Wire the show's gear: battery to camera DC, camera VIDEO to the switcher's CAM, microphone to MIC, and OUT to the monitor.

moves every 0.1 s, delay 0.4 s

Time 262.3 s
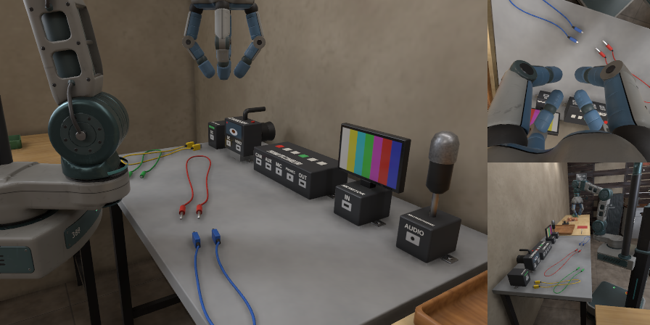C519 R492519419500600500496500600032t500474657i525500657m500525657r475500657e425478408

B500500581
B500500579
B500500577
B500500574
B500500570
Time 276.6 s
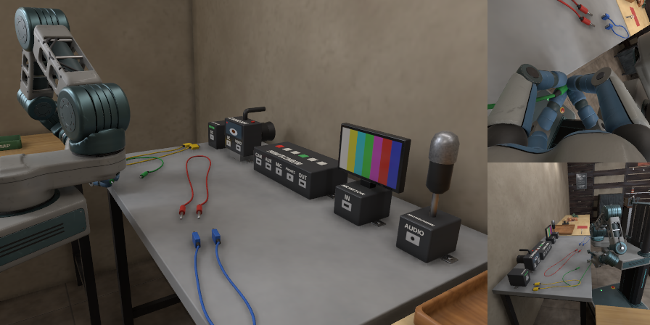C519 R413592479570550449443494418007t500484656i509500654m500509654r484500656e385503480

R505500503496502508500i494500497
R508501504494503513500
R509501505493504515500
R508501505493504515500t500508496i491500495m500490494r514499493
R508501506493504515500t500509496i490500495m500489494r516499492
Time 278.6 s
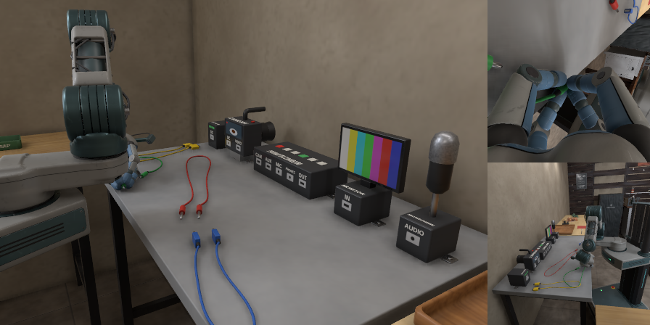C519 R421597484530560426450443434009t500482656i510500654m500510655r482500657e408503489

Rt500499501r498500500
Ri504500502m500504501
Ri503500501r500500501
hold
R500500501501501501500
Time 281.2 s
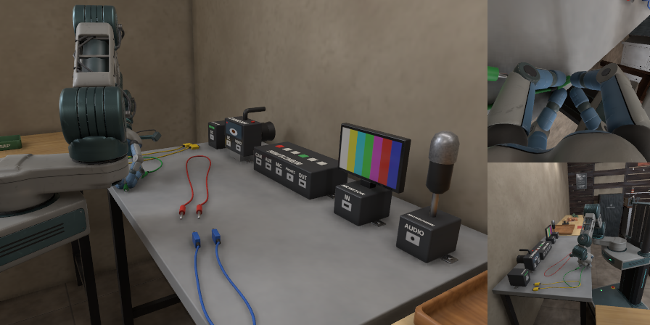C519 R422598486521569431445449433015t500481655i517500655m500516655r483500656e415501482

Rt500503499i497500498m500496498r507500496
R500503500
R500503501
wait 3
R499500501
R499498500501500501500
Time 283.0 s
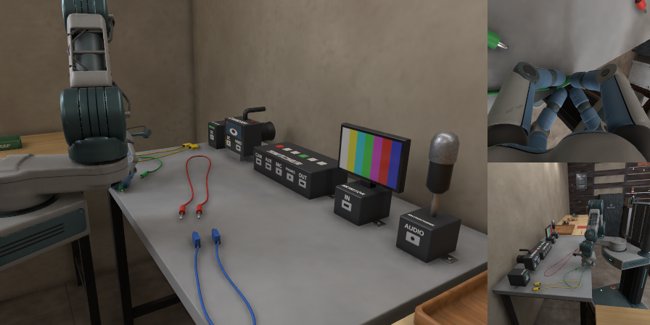C519 R418598484528577442460455420016t500480656i516500655m500516654r483500656e412495475

R495503498502501485500t500502499i497500499m500497499r504500498
R497503498502501488500t500503499i496500499m500497499r505500498
R498503498502501490500t500503499i496500498m500496498r506500497
R498503498501501490500t500504499i496500498m500496498r507500497
R498503498501501490500e485512504
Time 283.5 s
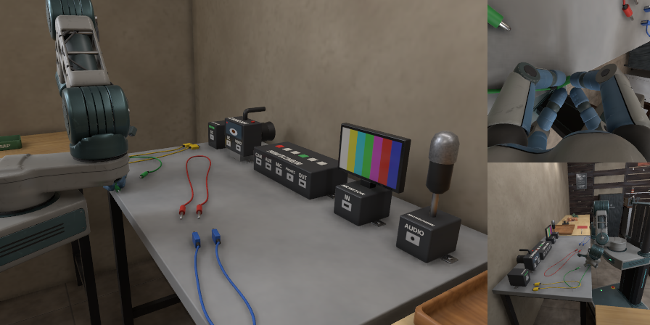C519 R415598483546571446458464417015t500481656i516500655m500515655r484500655e402497477

R498504499501501490500
R499504498501501490500
R498504499501501490500
R498505499502502488500
R498506499503503486500
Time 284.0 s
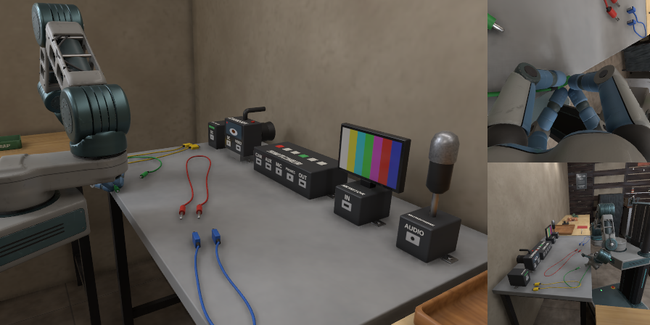C519 R414599483558562448450477417011t500482656i512500653m500512653r485500655e393501480

R499505499502502490500
hold
hold
hold
R501504502t500508496i493500496m500493496r510500495
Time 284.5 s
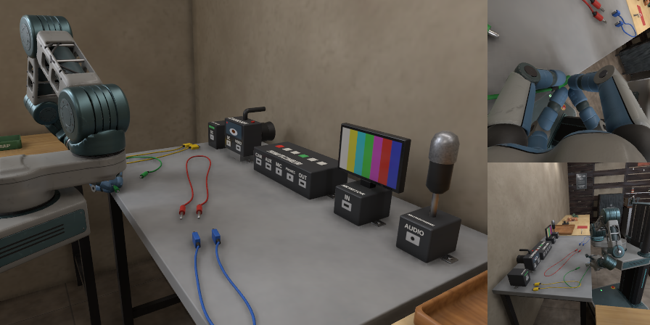C519 R413599483569551448444492418012t500481656i512500653m500512653r486500654e384508484

R500504503t500510495i491500495m500491495r512500494
R500504504i491500495m500490495r513500493
Rt500510495m500491495
Ri492500495
hold
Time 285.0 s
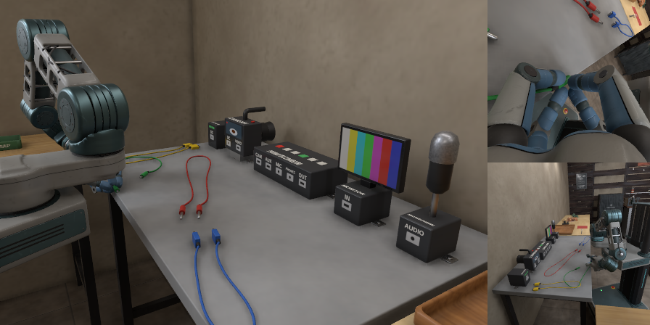C519 R413599483570549448443495418011t500481656i511500653m500511653r487500654e382509485

R498502502
R497497501
R495486499
R495476497t500508496i495500497m500494496r509500495
R497481498t500504498i501500500m500500499r503500498
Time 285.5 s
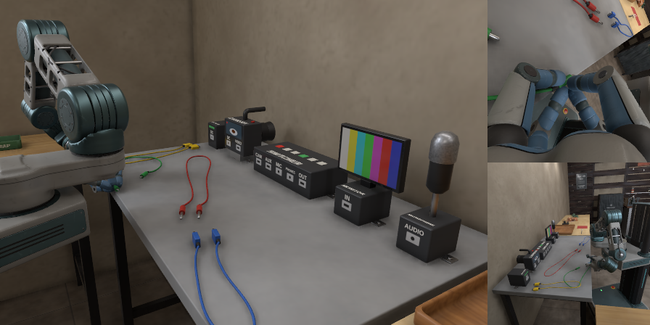C519 R413599483570548448443495418010t500481656i510500652m500510653r488500653e382509485

R499493499t500505498i499500499m500498499r505500497
Rt500504498i499500500m500499500r503500498
Rt500501500i499500500m500499500r502500499
Rt500501500i497500499m500496499r504500499
Rt500498503i504500504m500503504r496500504
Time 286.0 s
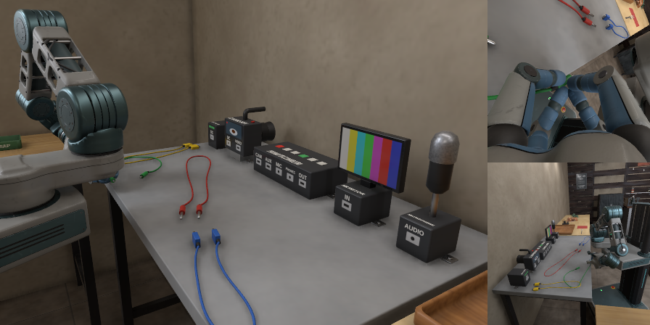C519 R411592483570549449443495418011t500481656i511500652m500511653r487500654e382503483

Rt500498503
Rt500499503i502500504m500501503r498500504
Rt500502501i499500502m500499501r501500502
Ri500500501m500501500r499500500
Rt500506497i492500496m500491496r508500496
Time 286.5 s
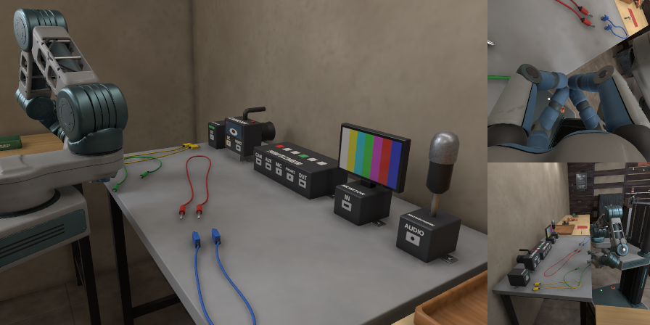C519 R411592483570549448443494418008t500485655i512500654m500512654r489500654e382503483

Rt500502500i499500500m500499500r501500500
Rt500504498i492500496m500493497r508500497
Rt500504498i491500496m500492496r509500496
Rt500500501i501500501m500501501r499500501
Rt500501500i498500499m500497499r502500499
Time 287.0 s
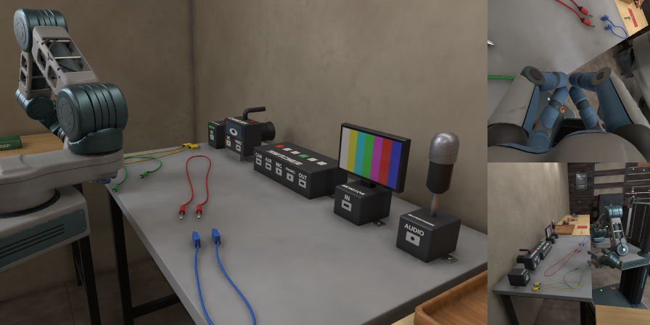C519 R411592483570549448443494418008t500486657i513500657m500513657r487500657e382503483

Rm500497499
R499498503497499506500t500499500i499500499m500499499r500500499
R499496507495499512500t500493500i507500500m500507500r493500500
R500496509494499516500t500488501i513500501m500513501r487500501
R500496509493499516500t500489501i513500501m500513501r487500501
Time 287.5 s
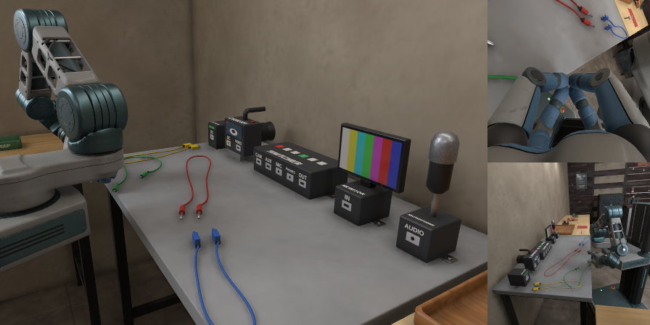C519 R411592483570549448443494418006t500487657i512500657m500512657r488500657e382503483

R499497507495499511500
Rt500497500i504500500m500504500
R500500500
hold
hold
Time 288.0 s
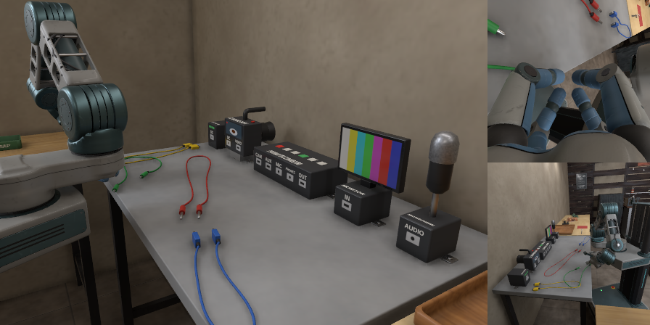C519 R410591486560557444448476418026t500477658i522500658m500522658r478500658e389499484

hold
R507502497499501503500t500497500i503500500m500503500r497500500
R514504494498501505500
R515507494497501506500i503500500e515504497
R510510497498500505500
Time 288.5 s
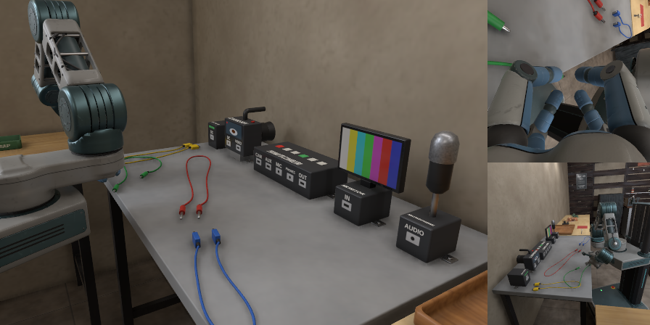C519 R410591486558559444449472418033t500474658i526500658m500526658r474500658e390498484

R505511498
R502510499
R500508501500500500500
R499506501500500499500t500501500i499500500m500499500r501500500
R497505500503500494500t500504499i494500498m500494498r506500498
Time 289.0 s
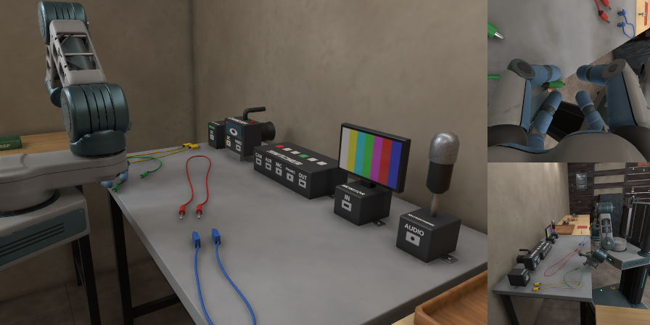C519 R415594484553561441451465420038t500471658i529500658m500529658r471500658e395499483

R495505499506500489500t500507497i490500496m500490496r510500496
R494505498507500486500t500508497i488500495m500488495r512500495
R494505499507501485500t500504499i494500498m500494498r507500498
R495505499507501485500t500503499i495500498m500495498r507500497
R496504500506501487500t500503499i497500499m500497499r505500498
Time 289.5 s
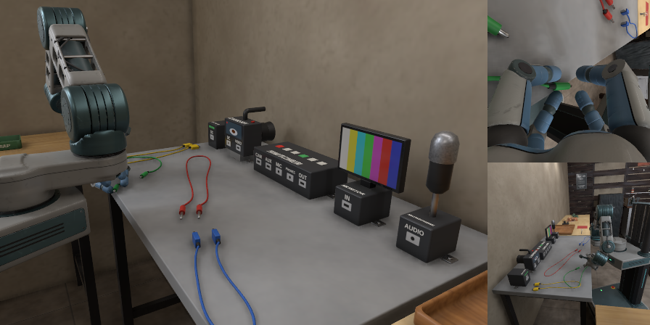C519 R415598484557559443449470419033t500474657i526500657m500526657r474500657e394502484

R497503500503500492500t500505499i496500499m500496499
Rr504500499
Rt500504499
hold
Rt500504498
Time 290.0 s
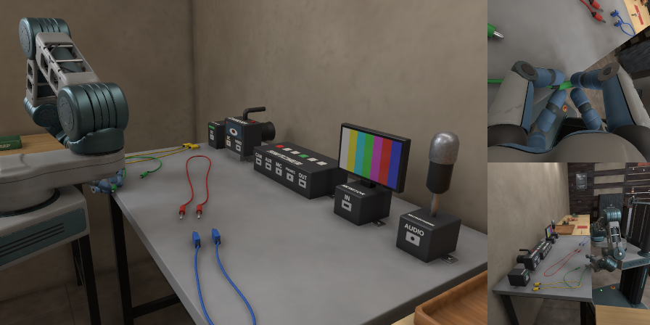C519 R413600484570550448443494418018t500479655i516500653m500516653r482500654e383508486

Rt500506497i498500499m500497499r505499498
R501502501t500509495i493500496m500492496r510499495
Rt500510495i492500496r511499495
Rm500494496r511499494
Rt500509496r511499494
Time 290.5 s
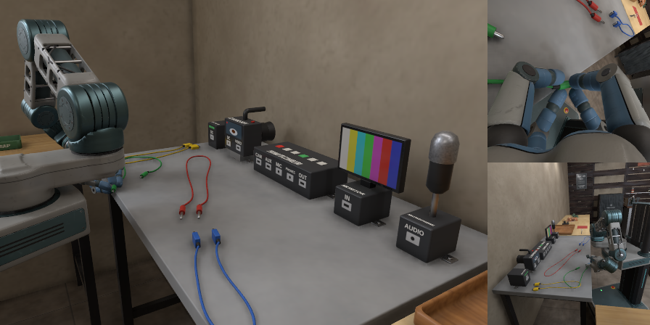C519 R412600484570549448443495418015t500479656i514500652m500514653r483500654e381509486

R499499501r511499495
R497495500r511499495
R496484498r511499494
R495475497r511499494
R497481498r511498494
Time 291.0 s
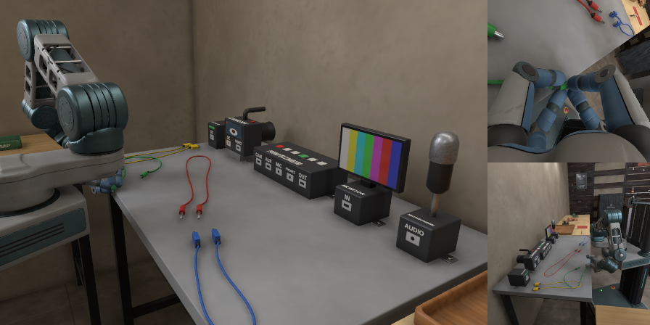C519 R412600484570549448443495418011t500480655i511500651m500510651r484500654e381509486

Rr510498494
R500499500r510498494
Rr510498494
Rr510498495
Rr510498495
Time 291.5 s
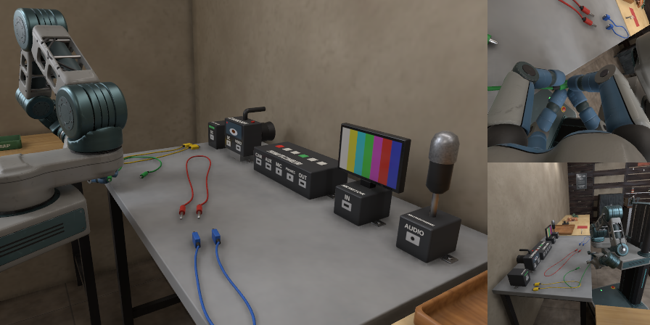C519 R410592483570550449443495418011t500480655i511500651m500510651r484500654e382503484

R501499499500501501500t500511494i492500495m500492495r514498493
R508493498502504508500t500515492i487500492m500487492r519498489
R515486497505506516500r519498489e546474474
R522481496508509522500t500516491i486500491m500486491r520498488e561469462
R525478496509511525500r520498488
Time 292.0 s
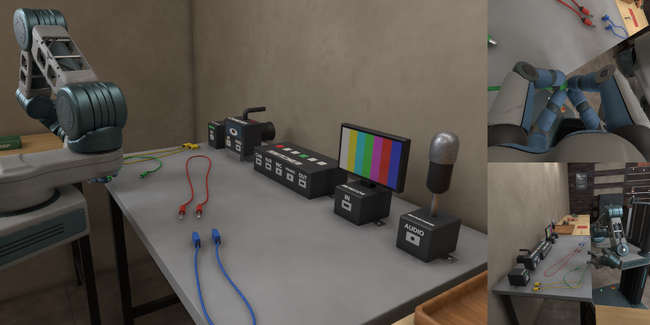C519 R410592483570549448443494418011t500480655i511500651m500510651r484500654e382503484

R526476496510513526500r520498489
R526477497510516524500t500516492r520497488
R525478498511520519500r520497488
R523479500511524514500r520497488
R521481501511527509500r520497488
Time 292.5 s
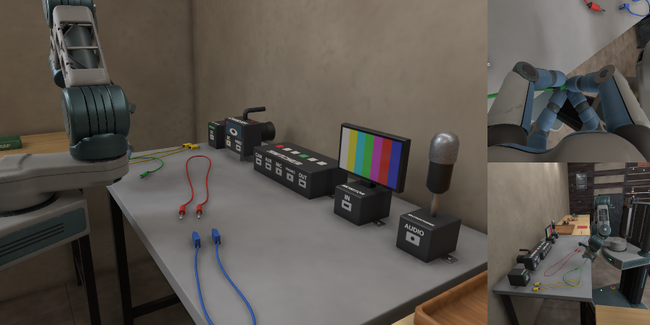C519 R419584482540575447436482426009t500481654i510500650m500509650r485500654e406490470

R519483503510528505500r520497488
R516486504508530502500r520497488
R513487504507531500500r520497488
R512489505506531499500r520497488
R511490506505530498500r520497488
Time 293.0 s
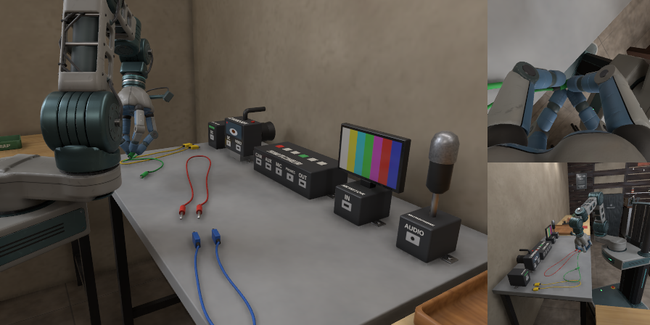C519 R430574482498591458416475451009t500481654i510500650m500509650r485500654e428484446

R511491507504530498500r520497488
R511492507503531499500t501516492r520496488
R511492507503531500500t501516492r520496488
R512493508502530500500t501516492r520496488
R512493508502530500500t501516492r520496488
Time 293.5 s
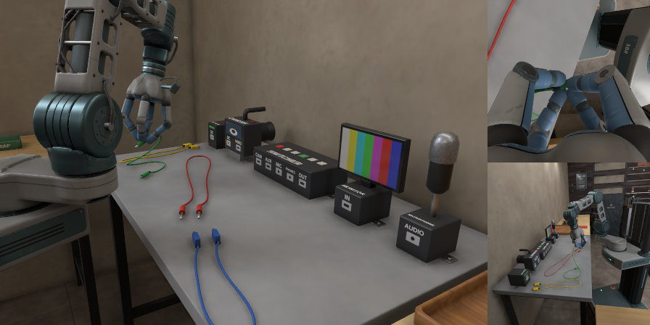C519 R436567485481595476402481500009t500481654i510500650m500509650r485500654e435482436

R512494509502531500500t501516492r520496488
R512494509501531501500t501516492r520496488
R512495510501530502500t501516492r520496488
R512496511501530502500t501516492r520496488
R512496510501530502500t501516492r520496488
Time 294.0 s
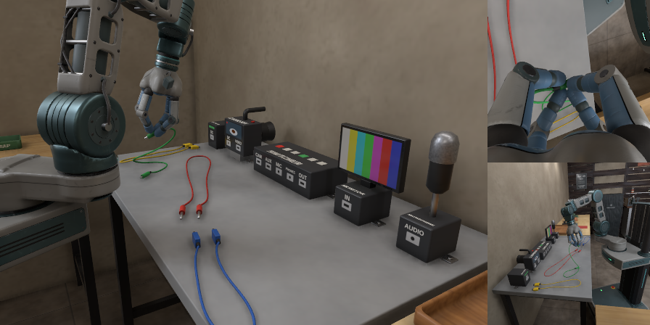C519 R442563490473596494417480552009t500481655i510500650m500509650r485500654e437480432

R511497511501530503500t501516492r520496488e502501493
R511498512502531503500t501516492r520495488
R511498512502531502500t501516492r520495488
R510498512503530502500t501516492r520495488
R510500513503530502500t501516492r520495488
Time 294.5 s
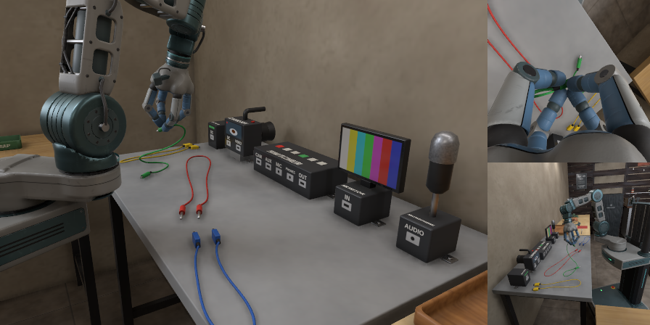C519 R448561496471595511458477588009t500481655i510500650m500509650r485500654e438479430

R510501514504530502500t501516491r520495488
R509501515504530502500t501516491r520495488
R508502515505530502500t501516491r520495488
R507503516505530501500t501516491r520495488
R507504517506530501500t501515491r520495488
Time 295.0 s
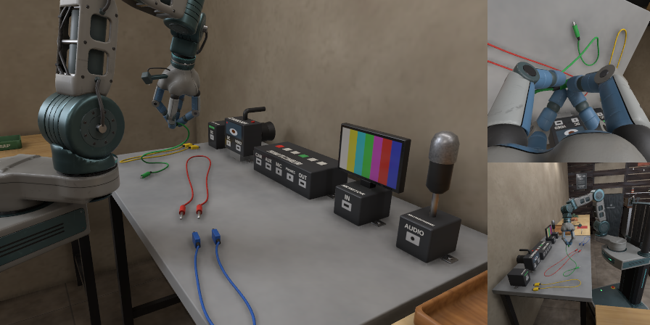C519 R454560503478593529512473595009t500481655i510500650m500509650r485500654e437479426

R507506518506530500500t501515491r520495488
R507508519506530500500t501515492r519495488
R508510520506530500500t501515492r519495488
R508514522506530499500t501515492r519495488
R509518524506530498500t501515492r519495488
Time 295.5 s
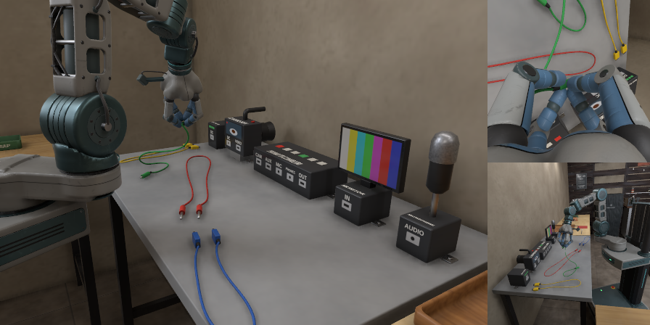C519 R459562512496589545561466571009t500481654i510500650m500509650r485500654e432478423

R510523526506530497500t501515492r519495488
R512529529506530496500t501515492r519495488
R513534531506529496500t501515492r519495488e498512565
R512534530506525496500t501515492r519495488e496517565
R510529524505521496500t501515492r519495488
